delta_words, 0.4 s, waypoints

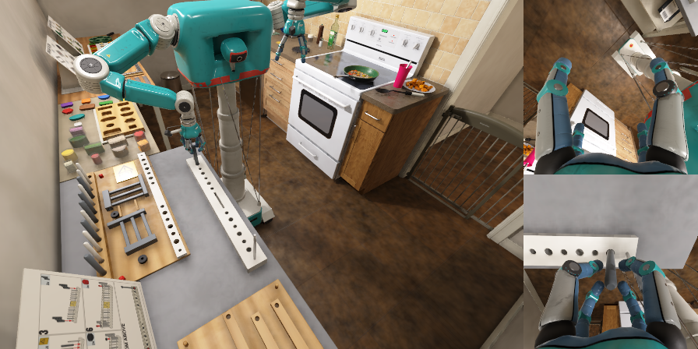R -277 643 832, 0 100 0, 22 0 97, 34, tips 0 -23 123, 24 0 123, 0 24 123, -23 0 123. L 130 319 1045, 0 100 0, -84 0 -54, 126, tips 0 73 123, 73 0 123, 0 -73 123, -73 0 123. Base. Camera 764, 2 69 72, 100 -3 0

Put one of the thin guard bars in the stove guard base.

R left 2 up 45 near 1 open 1i500500500m500500500r500500500 L right 0 B500500500
